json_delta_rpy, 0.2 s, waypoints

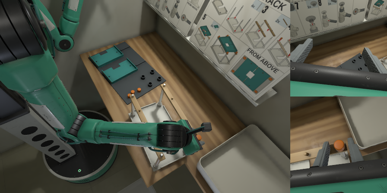R 456 -555 1007, 70 -17 -70, -23 -97 1, 40. L 556 154 1233, 75 -45 -48, -54 -84 -6, 110. Base. Camera 137 -609 1610, 34 44 -83, 84 -54 6

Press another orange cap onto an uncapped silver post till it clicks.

{"right": {"position": {"x": -0.6, "y": 2.4, "z": 20.3}}, "left": {"position": {"x": -0.2, "y": 0.2, "z": 0.1}}}
